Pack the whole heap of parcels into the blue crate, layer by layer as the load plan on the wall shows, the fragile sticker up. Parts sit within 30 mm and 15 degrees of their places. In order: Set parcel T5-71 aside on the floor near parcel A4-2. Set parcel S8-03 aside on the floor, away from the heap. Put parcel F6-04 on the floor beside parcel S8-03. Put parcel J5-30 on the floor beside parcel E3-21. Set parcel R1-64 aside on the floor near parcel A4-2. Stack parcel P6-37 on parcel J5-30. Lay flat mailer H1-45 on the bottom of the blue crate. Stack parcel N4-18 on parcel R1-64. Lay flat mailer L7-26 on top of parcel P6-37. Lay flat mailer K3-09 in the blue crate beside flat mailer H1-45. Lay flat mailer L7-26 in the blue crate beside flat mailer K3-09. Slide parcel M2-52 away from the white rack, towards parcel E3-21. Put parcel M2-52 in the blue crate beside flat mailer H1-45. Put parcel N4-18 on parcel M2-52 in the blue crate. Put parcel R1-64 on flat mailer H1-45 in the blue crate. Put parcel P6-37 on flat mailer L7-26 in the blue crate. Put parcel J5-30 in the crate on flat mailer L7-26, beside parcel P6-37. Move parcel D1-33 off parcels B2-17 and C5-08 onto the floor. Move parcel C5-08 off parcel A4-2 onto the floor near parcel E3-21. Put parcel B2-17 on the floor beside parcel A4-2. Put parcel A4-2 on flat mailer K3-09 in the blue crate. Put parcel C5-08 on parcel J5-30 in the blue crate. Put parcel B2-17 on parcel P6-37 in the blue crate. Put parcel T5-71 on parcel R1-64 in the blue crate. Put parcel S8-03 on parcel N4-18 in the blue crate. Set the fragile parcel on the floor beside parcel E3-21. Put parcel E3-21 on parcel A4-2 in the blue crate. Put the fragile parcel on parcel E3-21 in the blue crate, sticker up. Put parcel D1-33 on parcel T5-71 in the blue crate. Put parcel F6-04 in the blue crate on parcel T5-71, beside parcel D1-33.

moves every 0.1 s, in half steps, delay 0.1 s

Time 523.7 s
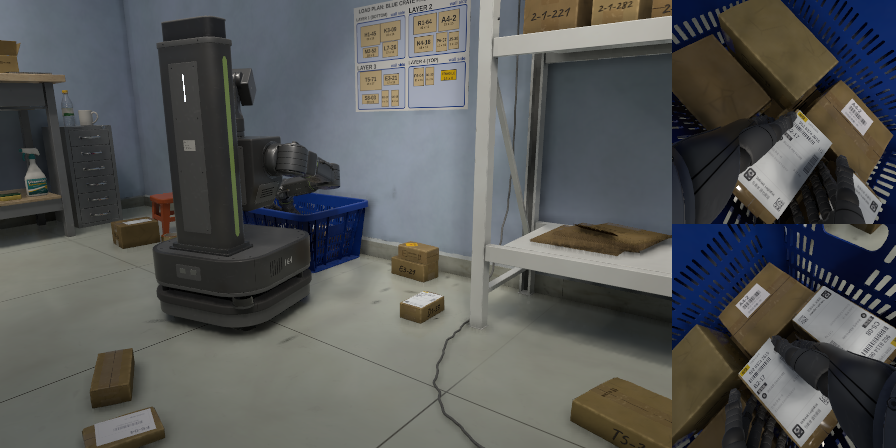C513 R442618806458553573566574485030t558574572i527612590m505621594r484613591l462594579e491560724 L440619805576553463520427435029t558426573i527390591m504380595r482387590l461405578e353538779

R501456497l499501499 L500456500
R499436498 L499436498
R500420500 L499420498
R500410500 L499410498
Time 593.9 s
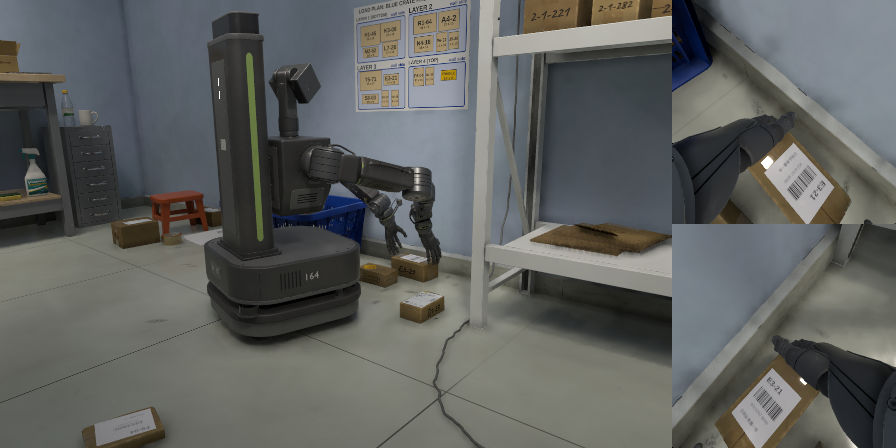C513 R583635729472563572570565470031t557574572i527613589m505621593r482615589l460596578e562558639 L569635745569563463521435427031t557426572i527387589m505379593r482385590l460404578e486549762

R500550500r500499501 L500550500m500500501r500500499
R500536500m500498502 L499536498m500502502r500498498l500499499
R499522503t499501500i500499501m500497503r500498502 L499522498t500499500i500502501m500504503r500500499l501500500
R495510504t497502500i500497502m500494505r501496503l501498502 L503510495t498498500i499504503m500506504r501504504l501502501
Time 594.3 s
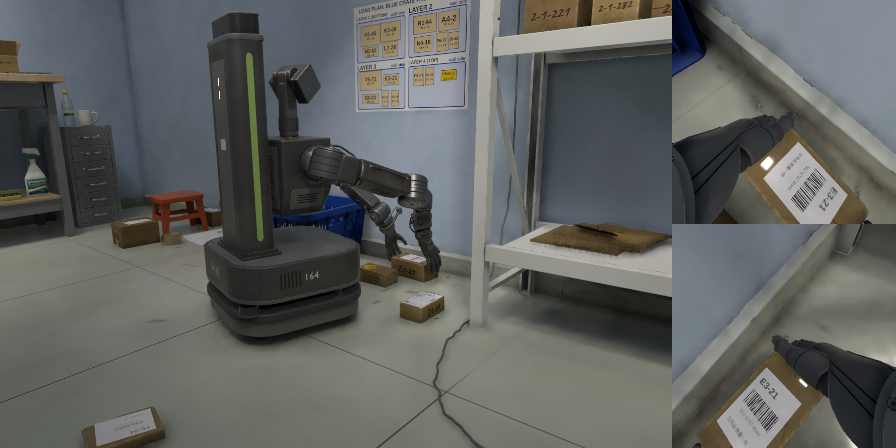C513 R584643729471563572570565471031t557574572i527613589m505621594r482614590l460596578e559563642 L569643745569563463521435427031t557426572i527387589m505379594r482385589l460404578e487555760

R492504507t496503499i499496503m500494504r501495504l501497502 L508504491t496497499i499505504m500506504r501506505l501503502
R491500510i499494504m500492505r501493505l501496503 L509500489i499508506m500510506r501507506l501505504
R491498510t497502499i499492505m500490506r501491506l501495503 L509500489t497498499i499509506m500511507r501507505l502507505
R492498507t497502499i499492505m500489506r501491505l502494504 Lt497498499i499509505m500512506r501507504l502507505
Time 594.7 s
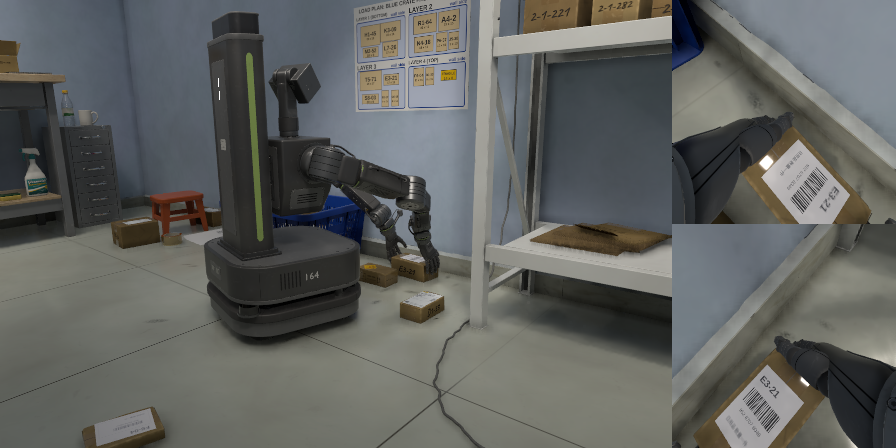C513 R583645730472563572570565470022t554576572i527609592m505614599r483609594l461593580e558564643 L570645744569563464521435427022t554424572i527392593m505386599r483390593l462407580e488556759

Ri499492505r501493504 L506498492t497498499r501506503
Rt498501499m500492504l502495503 Lm500508504l501505503
Rt506496502i500499501m500501500r500499500l500498501 Lt506504502i500500501m500498499r500501500l500501500
Ri500499501 Lt506504502r500500499l500501500
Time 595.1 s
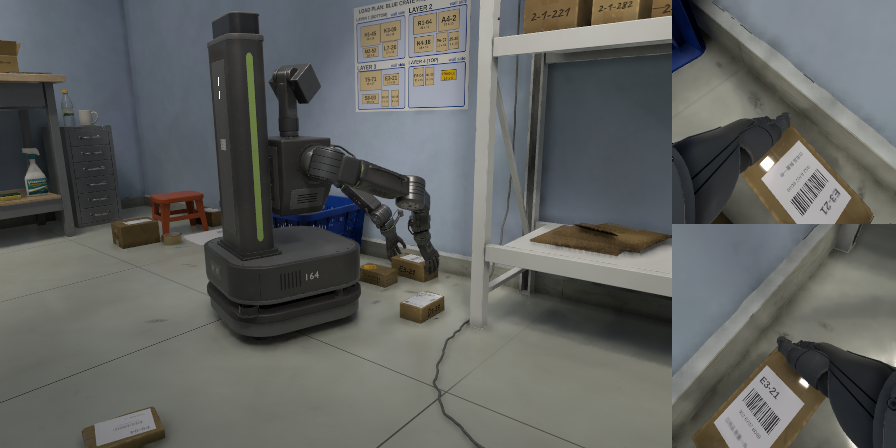C513 R583645730473564572570564469017t551578571i526605594m505611601r483605596l462590582e558564643 L570645744568564465522436427016t551422571i526396595m505390601r483395596l462411583e489556758

Ri500498501 Lt505504502i500501501l500501501
R492494507l501497502 L504496494r500502501
R494482506i500496502m500498501l501496503 L504484494t501501500i500504502r500502502l501504503e504488501
R494466506i500495503m500497501r501497502 L504466494i500505502m500502502r500503503
